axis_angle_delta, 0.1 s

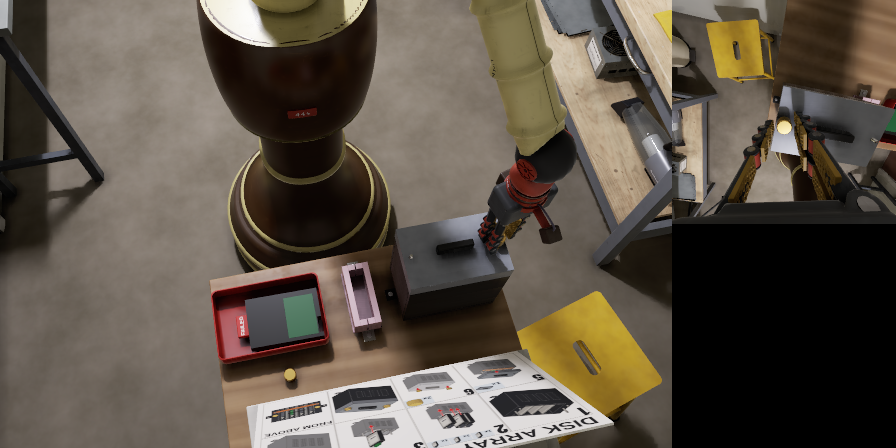R 557 319 218, -1 -1 -100, 28 -96 0, 33. Base. Camera 978 -26 1260, -42 5 -90, 15 99 -2

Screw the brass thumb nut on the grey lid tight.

position: 0.0 -0.1 -0.1; rotation: 0.01 0.05 1.00 2.5; gripper: 1.8
base: 0.0 0.0 0.0
